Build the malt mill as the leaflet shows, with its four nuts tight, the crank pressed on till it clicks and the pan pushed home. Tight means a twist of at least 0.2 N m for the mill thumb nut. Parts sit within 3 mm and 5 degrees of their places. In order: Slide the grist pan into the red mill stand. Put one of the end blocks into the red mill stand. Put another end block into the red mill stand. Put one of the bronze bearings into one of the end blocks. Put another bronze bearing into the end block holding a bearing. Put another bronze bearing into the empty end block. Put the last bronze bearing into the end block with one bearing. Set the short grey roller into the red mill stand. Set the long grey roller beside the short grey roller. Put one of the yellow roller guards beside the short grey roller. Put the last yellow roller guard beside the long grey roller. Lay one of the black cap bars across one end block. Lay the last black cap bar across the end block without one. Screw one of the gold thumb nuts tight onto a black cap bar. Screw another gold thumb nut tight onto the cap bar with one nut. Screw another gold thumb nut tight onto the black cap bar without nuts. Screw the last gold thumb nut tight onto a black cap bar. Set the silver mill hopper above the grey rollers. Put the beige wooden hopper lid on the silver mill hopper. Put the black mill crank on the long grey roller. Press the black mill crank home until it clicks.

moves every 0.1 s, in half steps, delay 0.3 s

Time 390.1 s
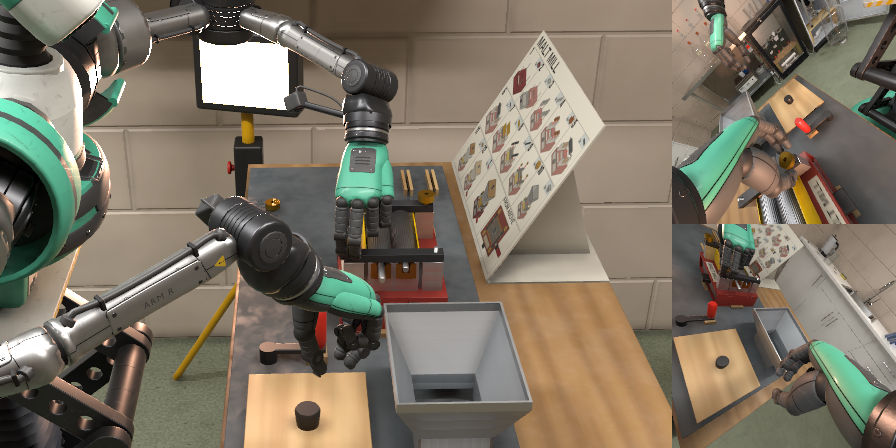C529 R498666476500600500580500560018t515531624i523563625m506564625r490540566l479539560e413632411 L505680561500600500499500600031t514477624i524430625m506431625r490460566l479461559e454624648

L498500498500414500500t501499500i500502500m500502500e498516502
L498500498500406500500t501493500i500508500m500505500e513550491
L500500500500398500500t500490500i500504500e532552474
L502498500500406500500t500492501i500505500m500499500
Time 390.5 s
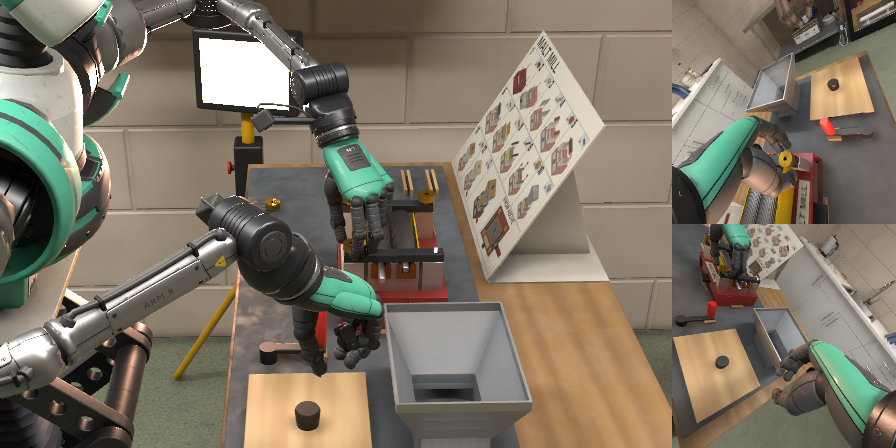C529 R498666476500600500580500560018t515531624i523563625m506564625r490540566l479539560e413632411 L505679561500600499440501580031t514477624i524430625m506431625r490460566l479461559e448620653

L502498500500424500500t500498501i499500500m500499500
L500498500502454500500t501499499i499502499m500503499
Lt502483494i499508498m499511497r500499498l500500498
Lt503476490i498513496m499514495r500500497
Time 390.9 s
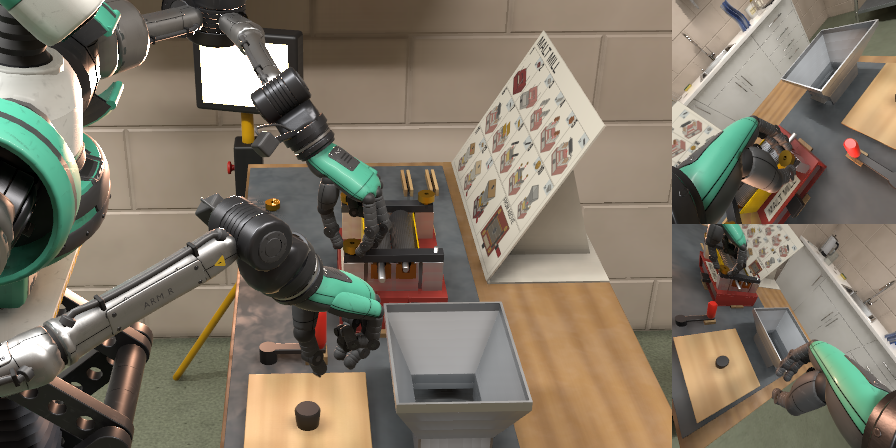C529 R498666476500600500580500560018t515531624i523563625m506564625r490540566l479539560e413632411 L505679561501600498403501526020t515469624i524435625m506433626r490460566l479461559e453628650

Lr500500497l501500497
Li498512496r500500497
Lt503475490i498514495m500513495r500500497l501500498
L500498502500510500500t503473489i498515495m500514494r500500497l500500498
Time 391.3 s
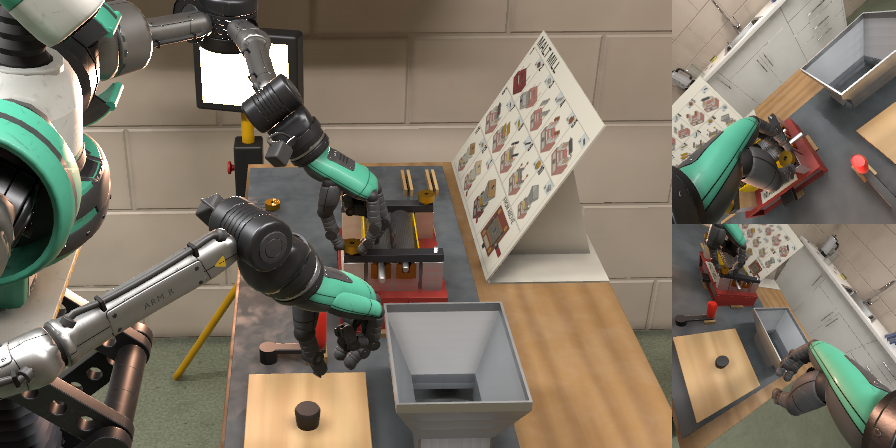C529 R498666476500600500580500560018t515531624i523563625m506564625r490540566l479539560e413632411 L505679561501600498400501506016t515468624i524437625m506435625r490460564l479461558e456628646

L500498502500526500500t502478492i498512496m500511496r500500497l500500498
L500500500500546500500t502479492i498510496m500510496l500500498
L500500500500562500500t501480493i498510497r500499497l500499498
L498498500498560498500t499482494i498508498m501508497l500499498
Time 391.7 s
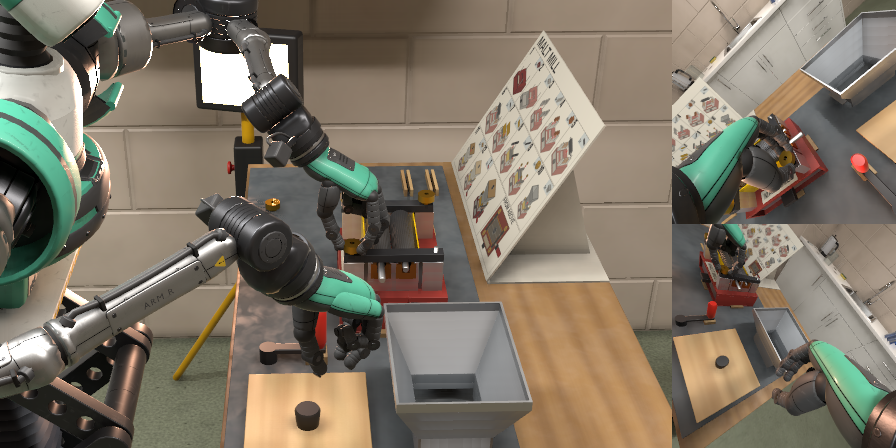C529 R498666476500600500580500560018t515531624i523563625m506564625r490540566l479539560e413632411 L505679561501600499400501509016t515468624i524438625m506436625r490460561l479460555e456628646

L500498500498548498500t498481493i498509497
L500498500498528500500t497481493i498510497m500509497r499499499l500499499
Lt496479492i499511496m500510496e496492504
L500498500500502500500t496477491i499512496m500511496r499499499l500499499
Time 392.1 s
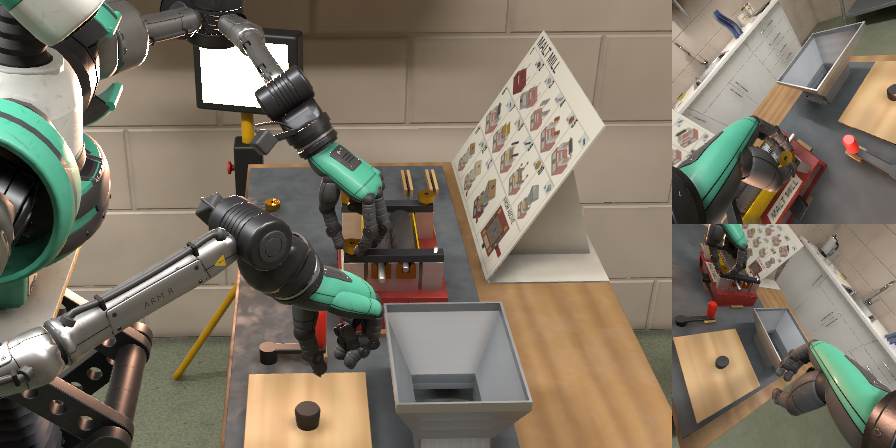C529 R498666476500600500580500560018t515531624i523563625m506564625r490540566l479539560e413632411 L505679561501600499410501544016t518467624i524437625m506436625r491459557l479460552e450628652

Lr500498499
Lt495477491
L500498500500508500500t495478492i498511497
L502500500500520500500
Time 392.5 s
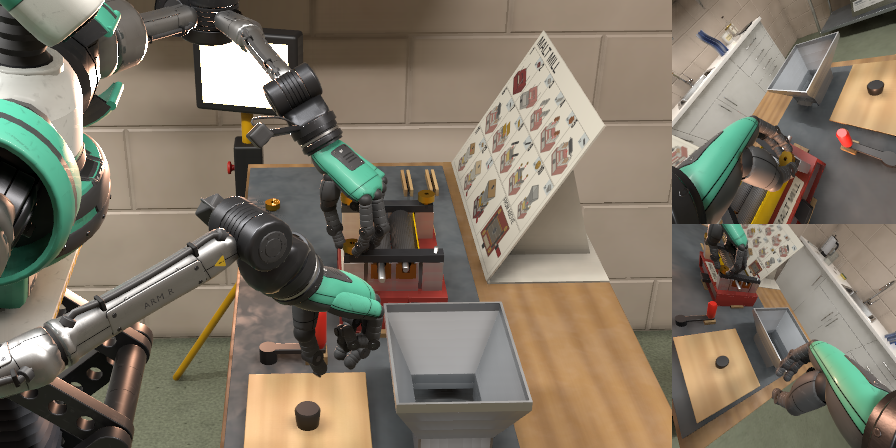C529 R498666476500600500580500560018t515531624i523563625m506564625r490540566l479539560e413632411 L505679561501600498416502555015t519467624i524438625m506436625r490459556l478458551e449627653

L502500500500534500500t495479492i498509497m500510496
L502498502500546500500t495480492m500509496
L502498502500544498500t494481493i499508497m500508497
L502498500500536498500t494482493i499508497
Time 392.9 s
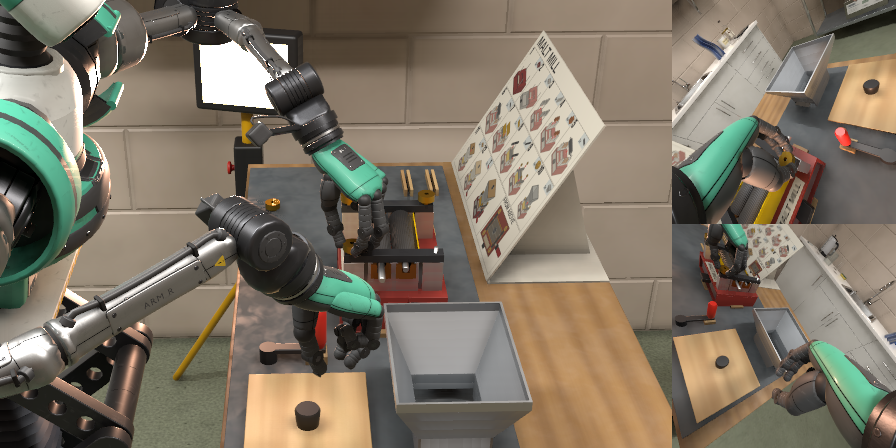C529 R498666476500600500580500560018t515531624i523563625m506564625r490540566l479539560e413632411 L505679561501600499420502560015t518468624i524439625m506437625r490457556l478458551e448627653

L502498500500522500500t493482493
hold
Lt493479492
hold
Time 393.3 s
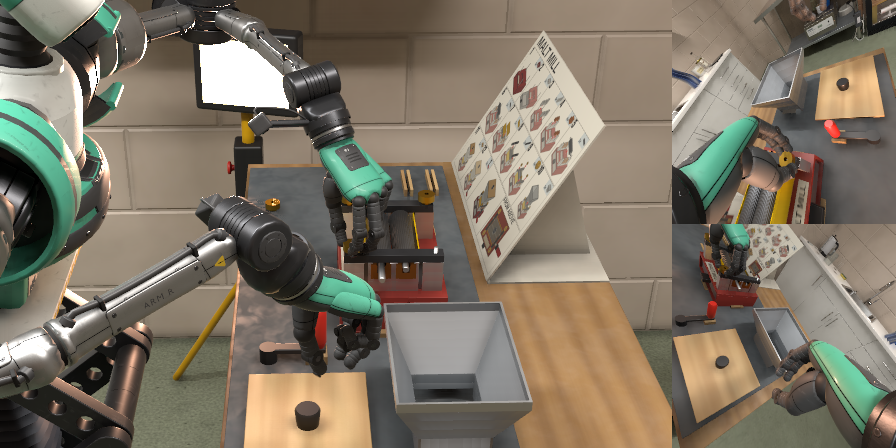C529 R498666476500600500580500560018t515531624i523563625m506564625r490540566l479539560e413632411 L505679561501600499440502580015t518468624i524438625m507437625r490457556l478458551e448627654

hold
L502498500500510500500
L502498500500520498500
L504498500500534498500
L504498500500546500500t492479491
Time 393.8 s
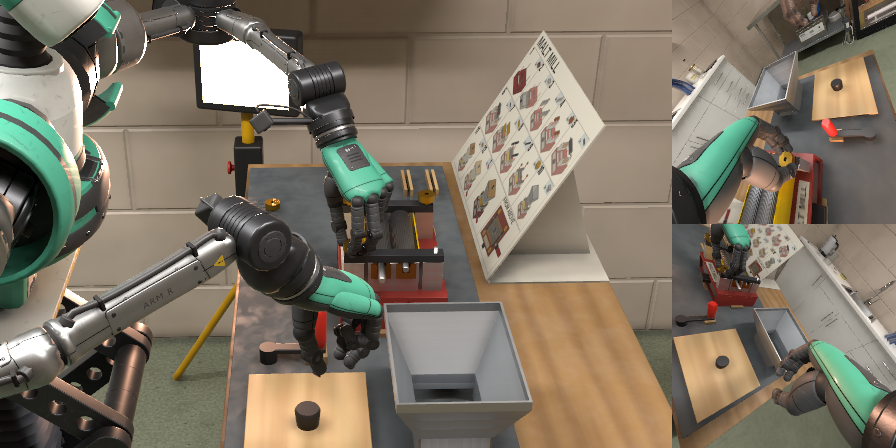C529 R498666476500600500580500560018t515531624i523563625m506564625r490540566l479539560e413632411 L505679561501600499443501582015t518468624i524438625m507437625r490457556l478458551e448628654

L504498500500546500500e515502489
L504498500498536500500
L504498500500522498500t491478491i499509497m500509496
Lm500510496
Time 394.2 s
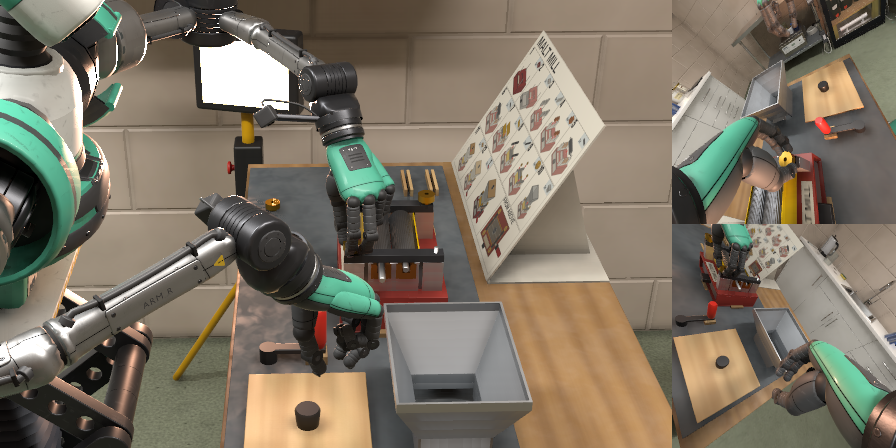C529 R498666476500600500580500560018t515531624i523563625m506564625r490540566l479539560e413632411 L505679561501600499461501592015t518468624i524438625m507437625r490457556l478458551e449628653

Lt490478491
hold
L504498500500502500500t489478491i498507498
L506498500500510500500
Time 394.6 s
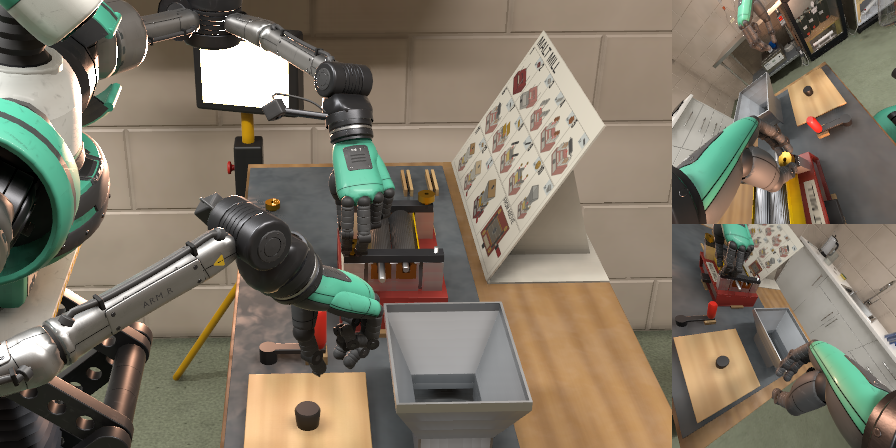C529 R498666476500600500580500560018t515531624i523563625m506564625r490540566l479539560e413632411 L505679561501600499478502597014t518468624i524439624m506436625r490457556l478458551e450629652

L506498500500520500500
L506498500500534500500
L506498500500546498500t489479492i499506498m500510496
L506498498500546498500
L506498498500538498500
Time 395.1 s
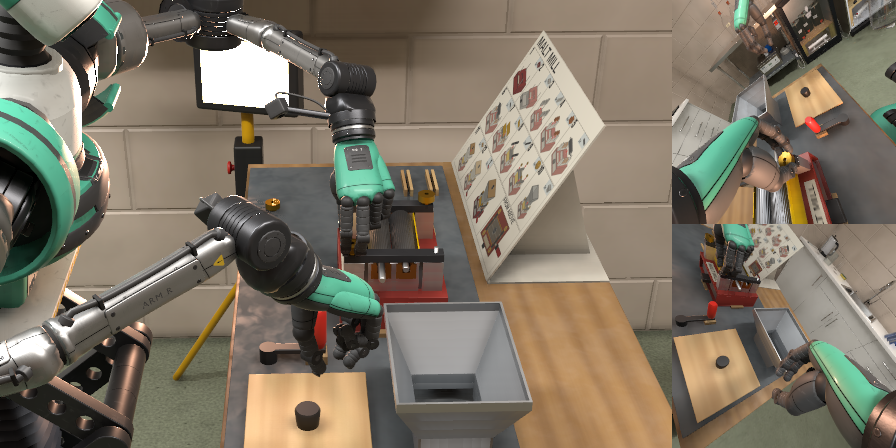C529 R498666476500600500580500560018t515531624i523563625m506564625r490540566l479539560e413632411 L505679561501600498484502599014t518468624i524440625m506436625r490457556l478458551e451629651

L506498498500522500500t489481492i499505498m500509496
L504498498500510500500t488482492e509494493
Lt488483493
Lt488482492
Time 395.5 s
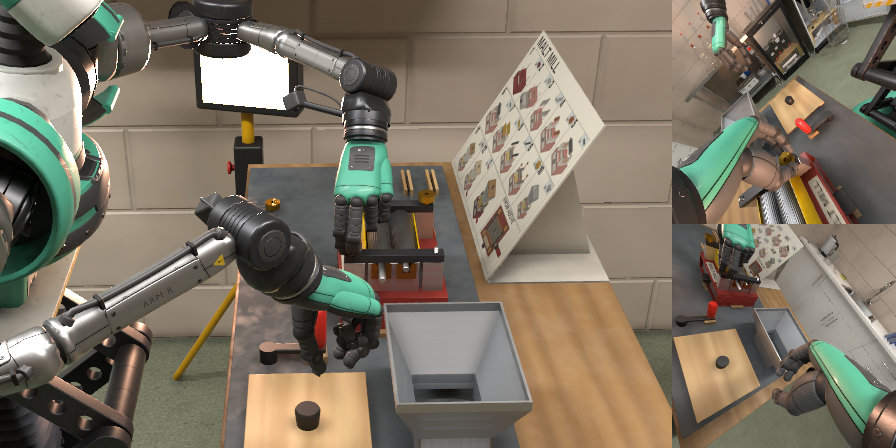C529 R498666476500600500580500560018t515531624i523563625m506564625r490540566l479539560e413632411 L505679561501600498512502599014t520467624i524439625m506436625r490457556l478458551e455631647

Lt487480491i499506498m500510495
L504498498500510500500
L506498498500520500500t487479491i498507498m500511496
L506498496500534498500t487478490m501512495
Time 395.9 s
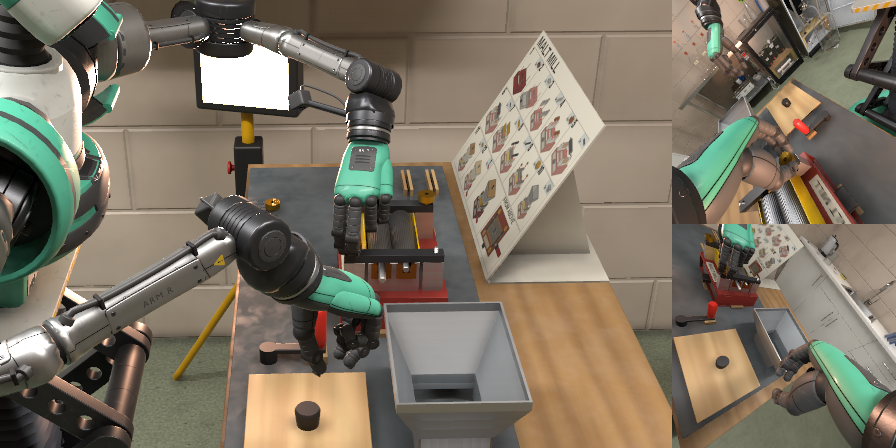C529 R498666476500600500580500560018t515531624i523563625m506564625r490540566l479539560e413632411 L505679561501600498516502599014t521467623i524439624m506436625r490457556l478458551e456631647

L504498496502546498500i498508498
L504498496502544498500
L508498497500534498500t487480491i499505498m499512495
L510498497500520500500
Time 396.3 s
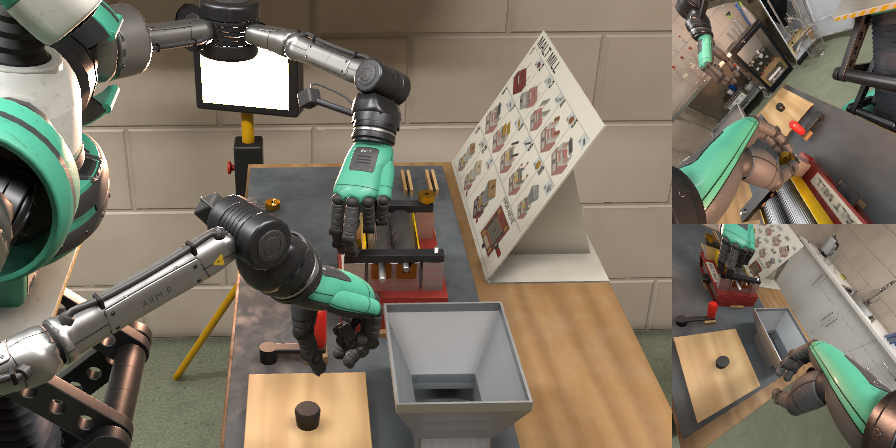C529 R498666476500600500580500560018t515531624i523563625m506564625r490540566l479539560e413632411 L505680561501600498531502595013t521466623i524440624m507436625r490457556l478458551e457632645

L510496495500510500500t487482493i500504499m499511496
hold
hold
L508498495t489487494i499503499m500509496
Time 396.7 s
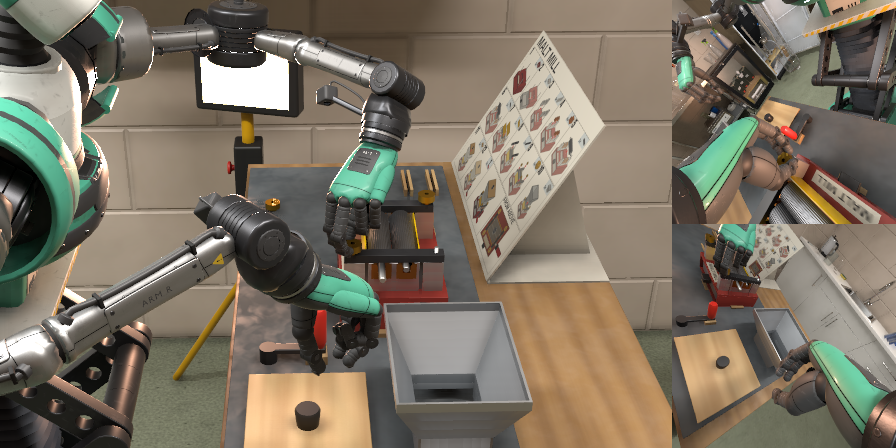C529 R498666476500600500580500560018t515531624i523563625m506564625r490540566l479539560e413632411 L504680562500600498550501587010t522464622i524441624m507436625r490457556l478458551e461633640

Lt495495498i499501499m500504498
Lt500501500i500499500m499500500
Lt499501500i500499500m500499500
Lt497501500i500499500m500498500
Lt496502500i500498500m500497500
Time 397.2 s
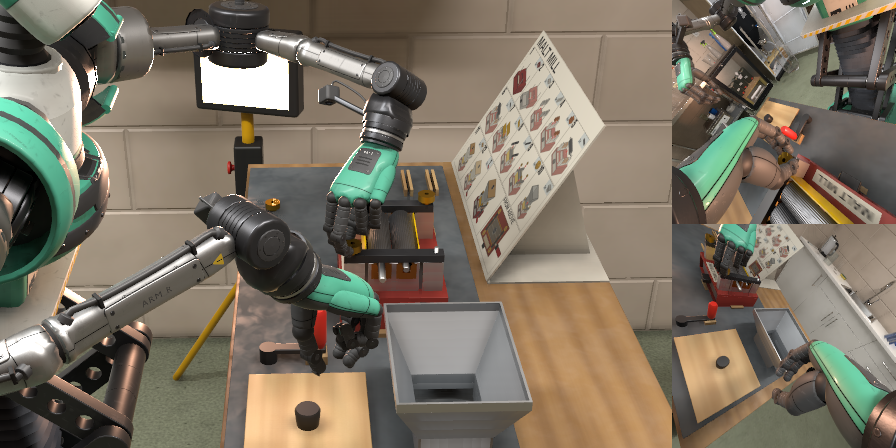C529 R498666476500600500580500560018t515531624i523563625m506564625r490540566l479539560e413632411 L505680562500600498550501586011t524464623i524440625m507435625r490457556l478458551e462633640

Lt495505500i500496500m500495500
Lt491510501i500491500m500494500r500501502l500501501
Lt490511501i499491500m500497500r500502506l501502505
Lt493508501i499495500r500502505l500502504
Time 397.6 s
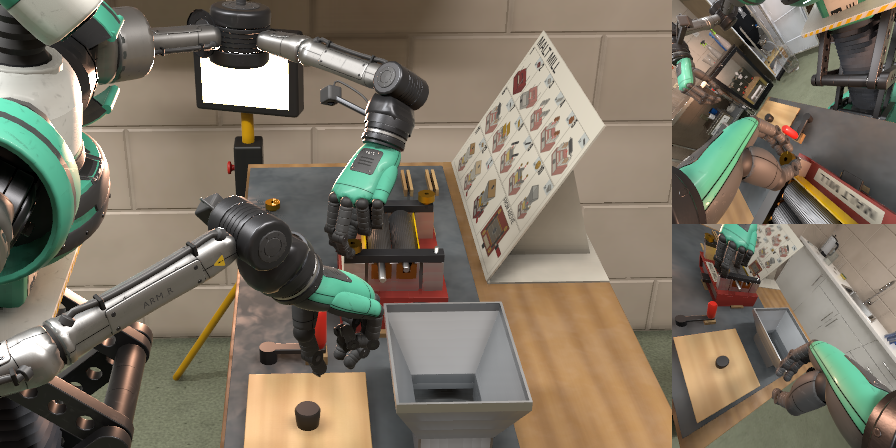C529 R498666476500600500580500560018t515531624i523563625m506564625r490540566l479539560e413632411 L505679561501600498551501586018t525468623i525437625m507433625r490457556l478458551e462633639

Lt497502500r500503504l500500504
Lr500502503l500501504
Lr500501503l501501504
hold
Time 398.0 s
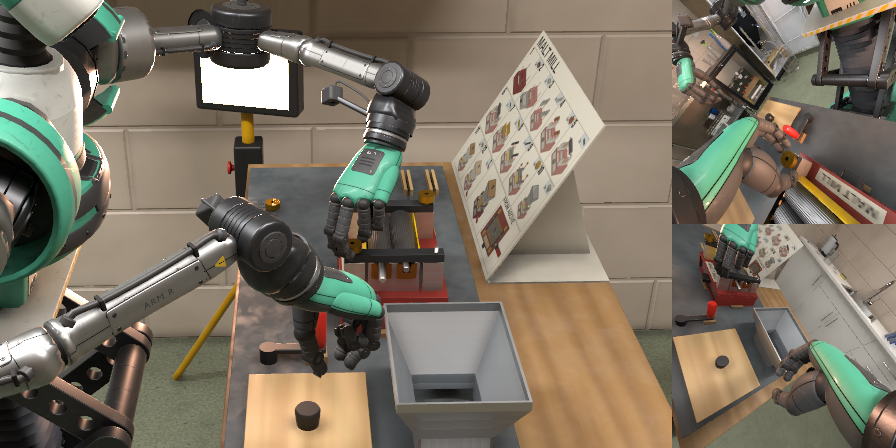C529 R498666476500600500580500560018t515531624i523563625m506564625r490540566l479539560e413632411 L506679561501600498551501586035t515479624i524428625m507429625r490459561l478460555e462632639

hold
L500490500r500499501
L500480502t500503500i500497500m500497500r500499501
L495460510r500499501e495478510
L491442521500498500500
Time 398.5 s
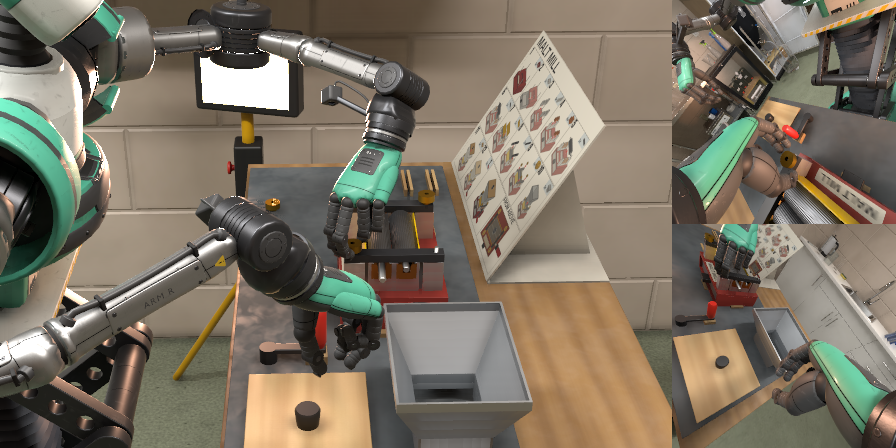C529 R498666476500600500580500560018t515531624i523563625m506564625r490540566l479539560e413632411 L506679561501600498551501586034t515478624i524428625m507429625r490461564l479461559e462632639

L481434545500490500500r500500501
L471440566500480500500
L460462585500470500500
L455484595500462502500
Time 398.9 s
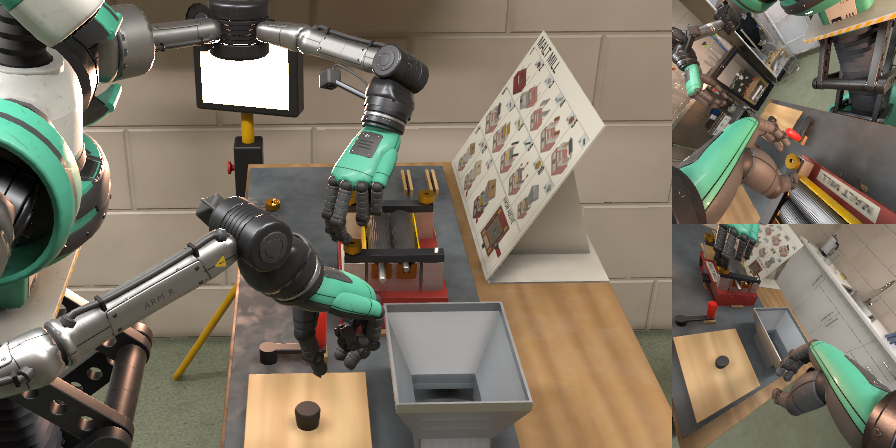C529 R498666476500600500580500560018t515531624i523563625m506564625r490540566l479539560e413632411 L505672563501600498550501586039t515480624i524426625m507426625r490460565l479461559e461629641

L455506599502460502500e389492569
L457520599502462502500
L457530597500464502500
L455538595500466502500
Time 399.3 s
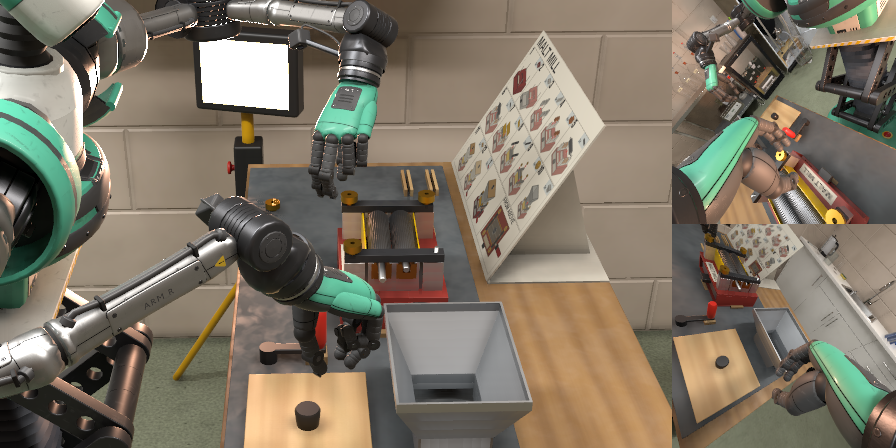C529 R498666476500600500580500560018t515531624i523563625m506564625r490540566l479539560e413632411 L498664579502600498532501595039t515480624i524426625m507426625r490460566l479461559e446626655

L458542593500468502500
L460546593502468500500
L460550591502468500500
L458554589502466502500
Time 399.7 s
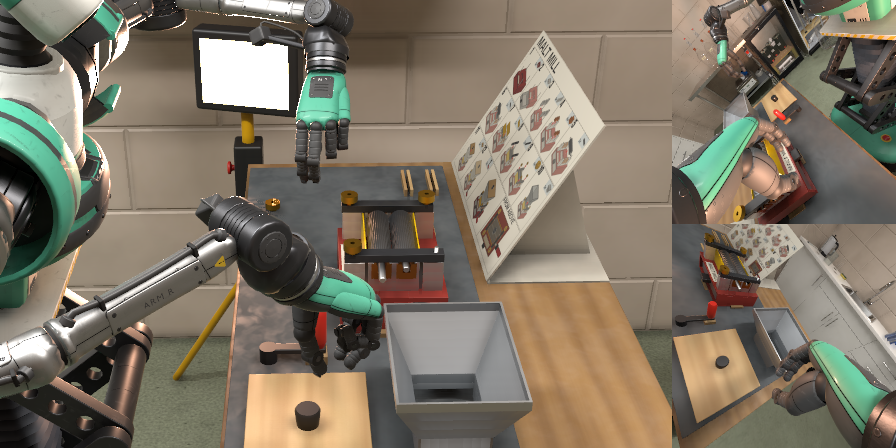C529 R498666476500600500580500560018t515531624i523563625m506564625r490540566l479539560e413632411 L490669600501600499506501600039t515480624i524426625m507426625r490460566l479461559e423626665

L460556589500466502500
L462556590500464500500e427490489
Re500498500 L462558588500462500500e431492487
L462560584502462500500
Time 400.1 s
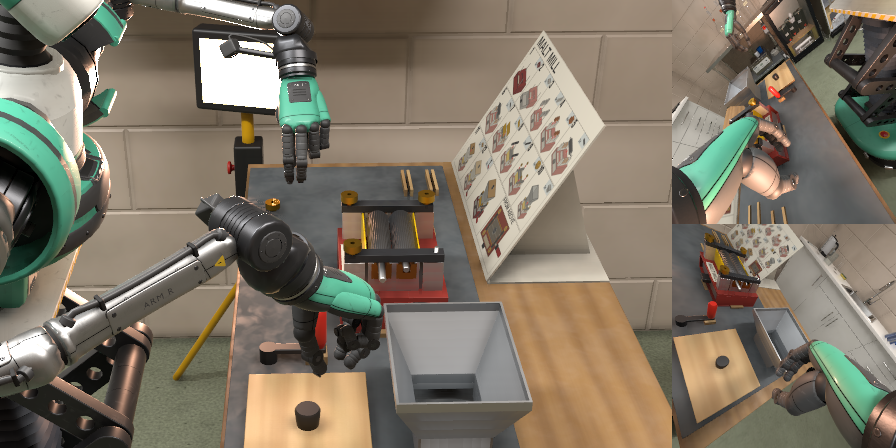C529 R498666476500600500580500560018t515531624i523563625m506564625r490540566l479539560e413632411 L482680619501600500483500599039t515480624i524426625m507426625r490460566l479461559e402623668

L467556572502466500500
L472556558502474502500
L486538535500486500500
L495524516500494500500
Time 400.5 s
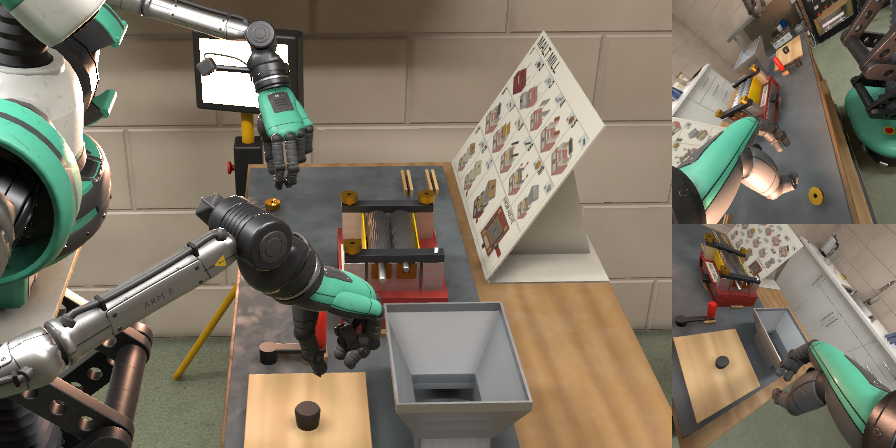C529 R498666476500600500580500560018t515531624i523563625m506564625r490540566l479539560e413631411 L475691637501600500458501591039t515480624i524426625m507426625r490460566l479461559e388621666

hold
L498504500
hold
hold
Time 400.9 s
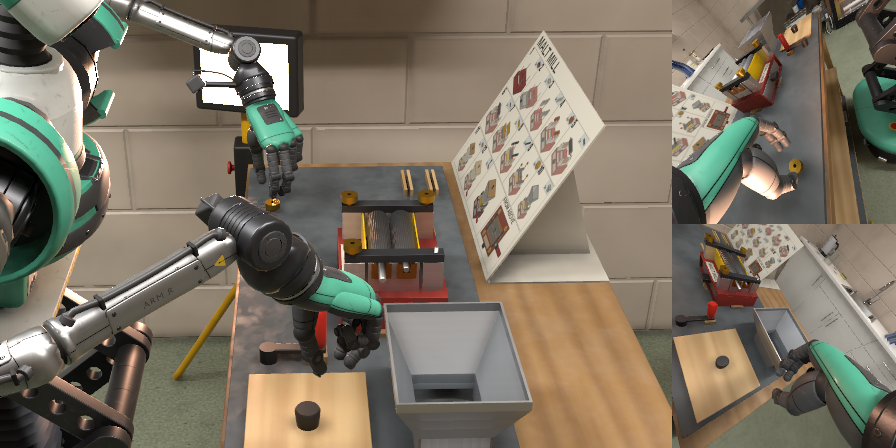C529 R498666476500600500580500560018t515531624i523563625m506564625r490540566l479539560e413631411 L471700645500600500447500585039t515480624i524426625m507426625r490460566l479461559e385620665

hold
L502504502
L504510502
L504520504
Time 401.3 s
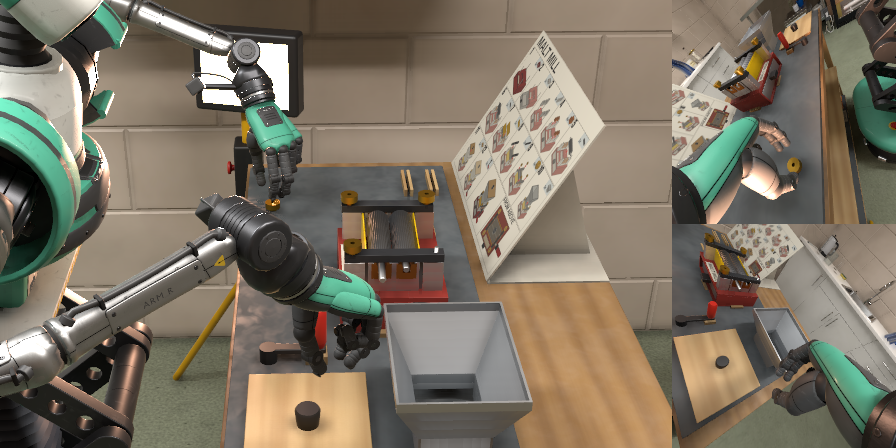C529 R498666476500600500580500560018t515531624i523563625m506564625r490540566l479539560e413631411 L471701646500600500447500585039t515480624i524426625m507426625r490460566l479461559e385620665

L504528506
L502528504
L500526502502500500500
L500518500
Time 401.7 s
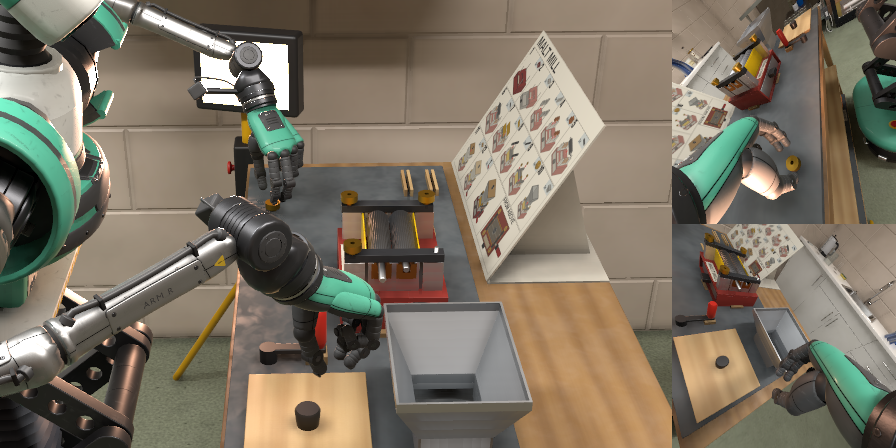C529 R498666476500600500580500560018t515531624i523563625m506564625r490540566l479539560e413631411 L472704646500600500447500585039t515480624i524426625m507426625r490460566l479461559e386620665

L500510500
hold
hold
L500500500t500498500i500502500m500503500
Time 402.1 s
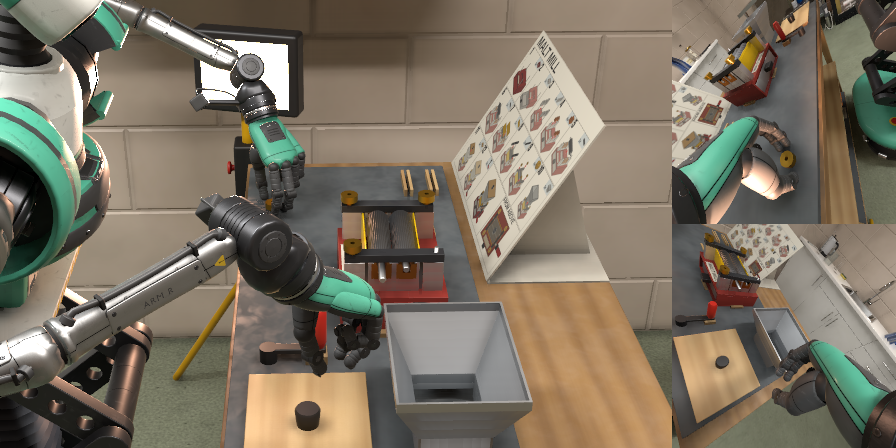C529 R498666476500600500580500560018t515531624i523563625m506564625r490540566l479539560e413631411 L472709647500600501447499585039t515480624i524426625m507426625r490460566l479461559e389621666

Lt500496500i500504500m500505500
hold
Lt500496500i500504500m500505500
Li500504500m500505500
Lt500497500i500504500m500505500
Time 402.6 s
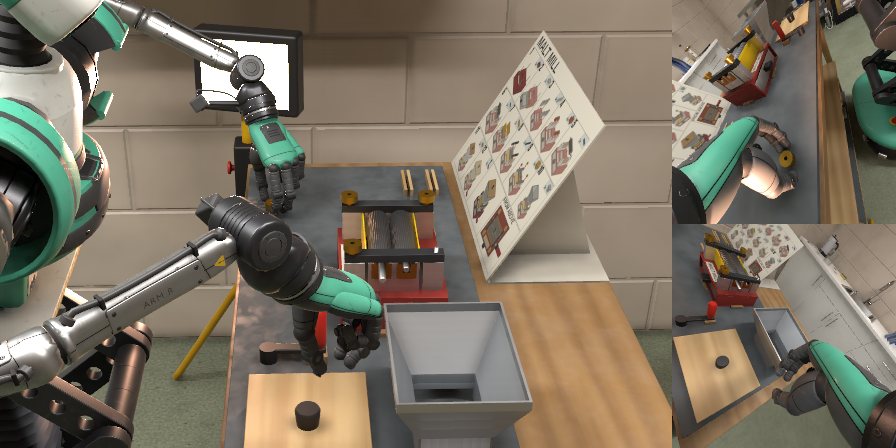C529 R498666476500600500580500560018t515531624i523563625m506564625r490540566l479539560e413631411 L472709647500600501447499585034t515478624i524428625m507430625r490460566l479461559e389621666

Lt500497500i500504500m500505500
Lt500497500i500504500m500505500
Lt500497500i500504500m500505500
Lt500501500i500504500m499500499
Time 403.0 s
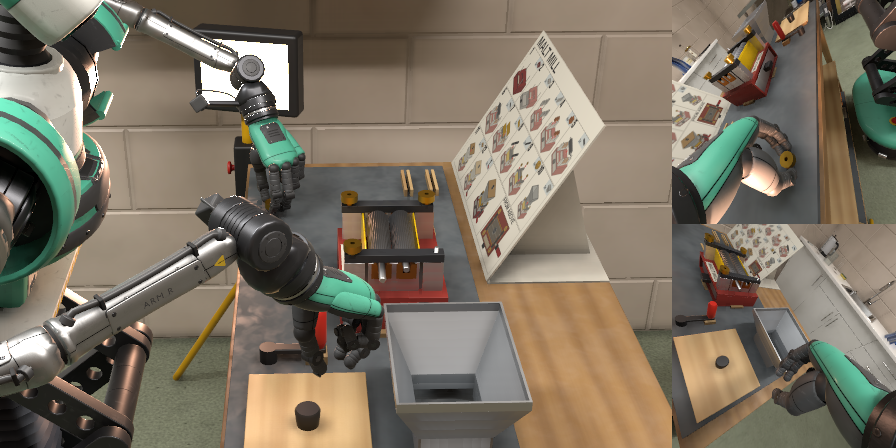C529 R498666476500600500580500560018t515531624i523563625m506564625r490540566l479539560e413631411 L472709647500600501447499585025t515474624i524433625m507435625r490460566l479461559e389621666

Li500504500m499499499
Li500504500
Li500502500
Lt500494499m500502499r500500499
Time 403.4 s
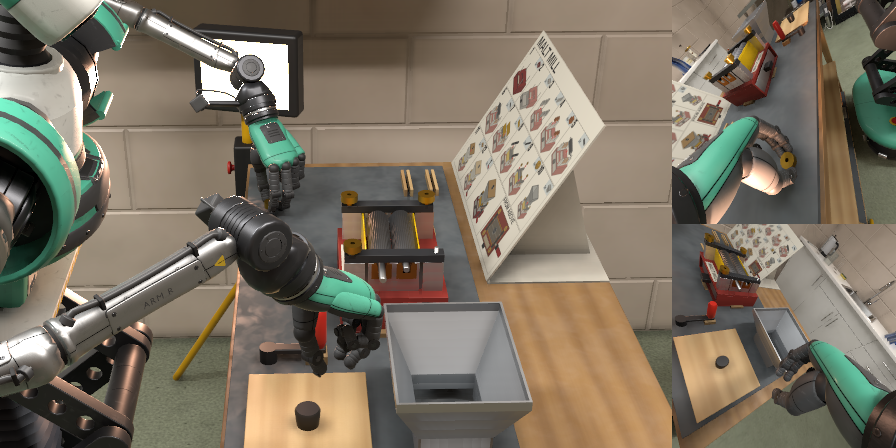C529 R498666476500600500580500560018t515531624i523563625m506564625r490540566l479539560e413631411 L472709647500600501447499585021t515474624i524438625m506437625r490460566l479461559e389621666

Lt501490498i499503499m500504499r500500497l500500497
Ll501500497
Lt501491498i499505498m500504499r500500497
Lt501489498i499506498m500505498r500500497l501499497
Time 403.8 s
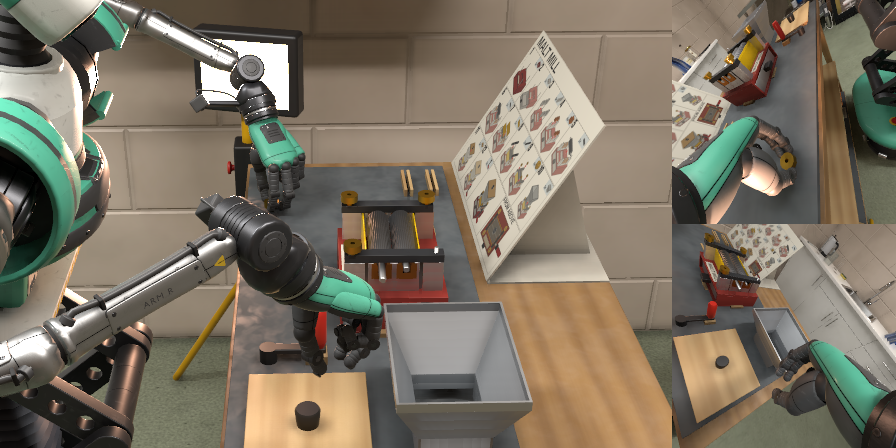C529 R498666476500600500580500560018t515531624i523563625m506564625r490540566l479539560e413631411 L472709647500600501447499585020t515473624i524439625m506437624r490460566l479461559e389621666

Lt501487497i499507498m500506498r500500497
Li499506498r500500497l500500498
Lt501487497i499507498m500507498r500500497l500500498
L500498500l500500498
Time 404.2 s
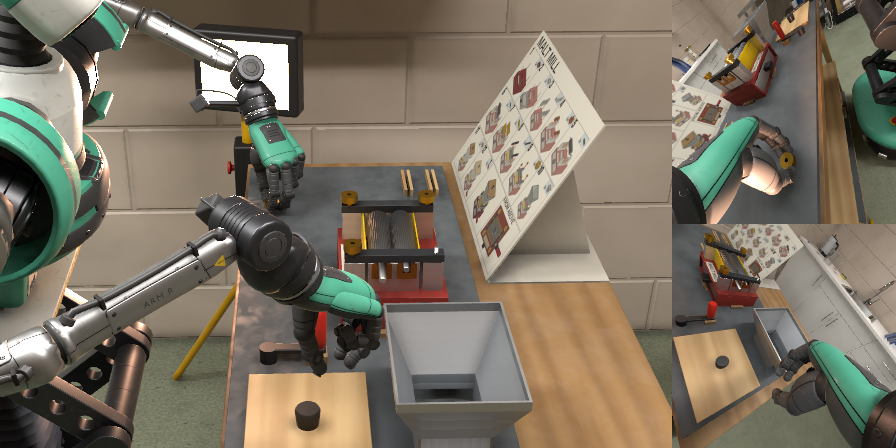C529 R498666476500600500580500560018t515531624i523563625m506564625r490540566l479539560e413631411 L472709647500600501447499585018t515472624i524440625m506438625r490460561l479461555e389621666

L500492498
L502480496r499499498l500499499
L511458487500498500500
L520440475500494500500
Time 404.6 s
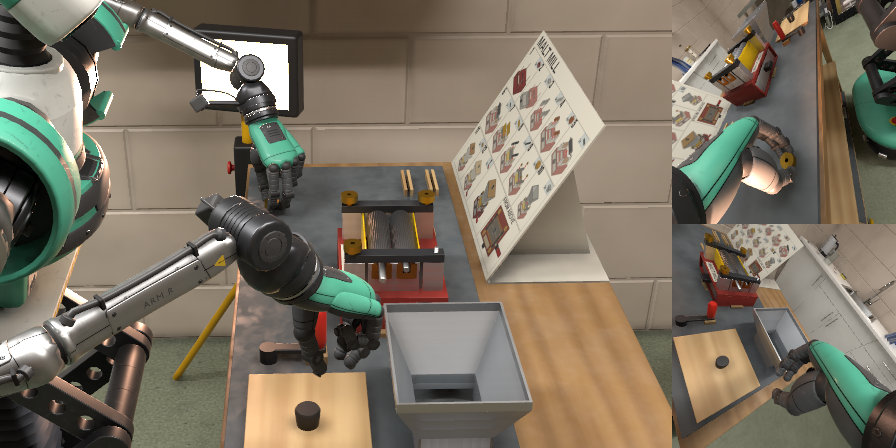C529 R498666476500600500580500560018t515531624i523563625m506564625r490540566l479539560e413631411 L472709647500600501447499585017t515472624i524440625m506439625r491460558l479460553e389621666

L533428458500482500500r500498499l500499499
L544424443498470500500
L553426433498456500500
L555432430500444500500e514498501
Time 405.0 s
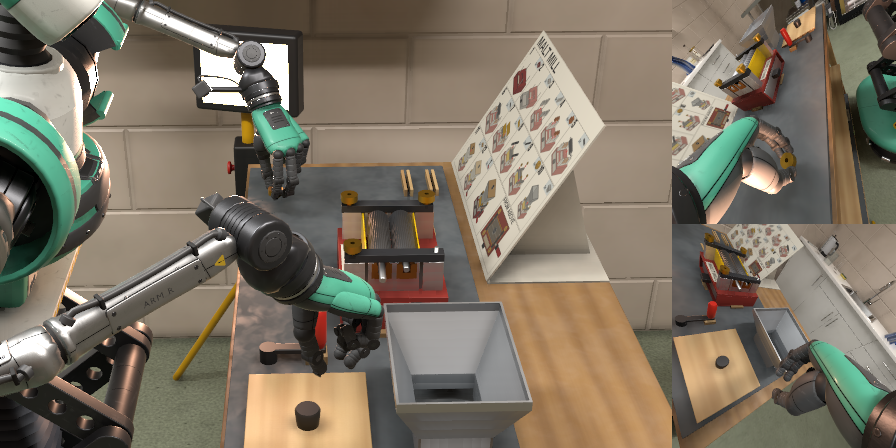C529 R498666476500600500580500560018t515531624i523563625m506564625r490540566l479539560e413631411 L475700643500600501444499583017t515472624i524440625m506439625r490459557l479459552e387620666

L557436424500440500500t501485496r500499499e528504506
L559440422500440500500t502483495i498507497m500508496
L561442422500442500500t502482494i498508497m499510495
L561448422500444500500t502481494
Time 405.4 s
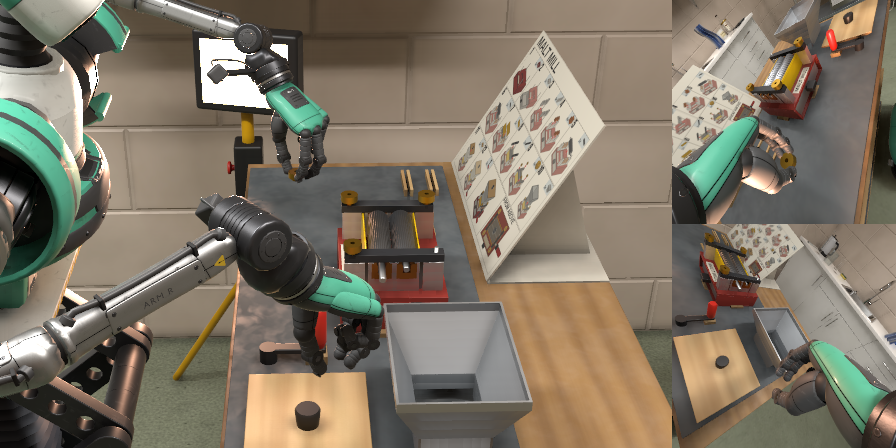C529 R498666476500600500580500560018t515531624i523563625m506564625r490540566l479539560e413632411 L485685629500600501420499560017t515472624i524441625m506438625r490458556l478459551e388618666

L564450420500444500500i499506498
L566452418500442498500t500482494m500511495
L568456418500442498500
L568460416500442500500
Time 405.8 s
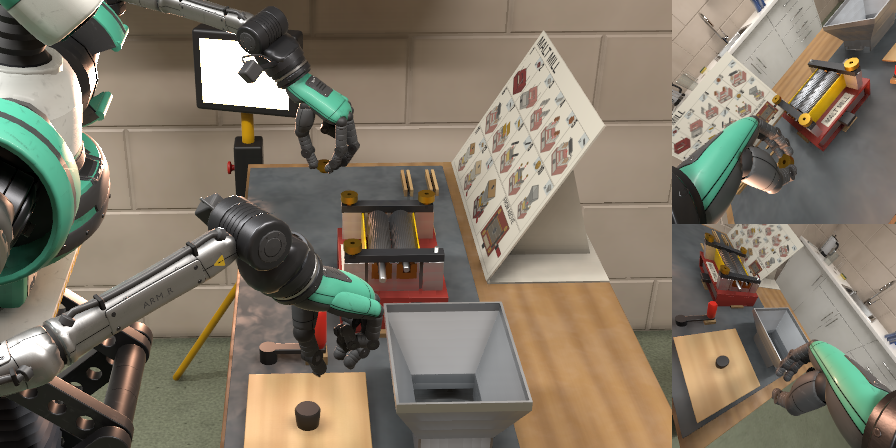C529 R498666476500600500580500560018t515531624i523563625m506564625r490540566l479539560e413632411 L497674613499600501403499525014t516470624i523443624m505438625r490457556l478459551e401622668

L568468414500440502500e669518431
L568474414502438500500e663506409
L568484414504436500500e648502394
L566494414502434500500t499483495i499505499e628498380
